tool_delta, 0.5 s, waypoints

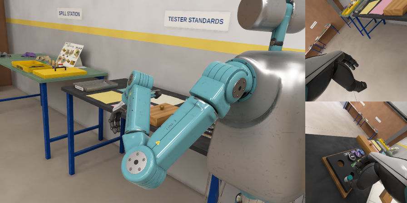R 469 470 1211, -4 100 2, -92 -4 38, 34, tips 15 23 125, 21 71 126, 4 72 125. L -80 382 818, 7 99 -8, 73 -11 -67, 54, tips 15 -12 124, 21 -81 125, 4 -81 126. Base. Camera 548, 2 30 95, 100 -8 0

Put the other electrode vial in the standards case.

R473508385504499537501t500500500i500500500m500500500 L500500500500500500501t500500500i500500500m500500500 B500500500
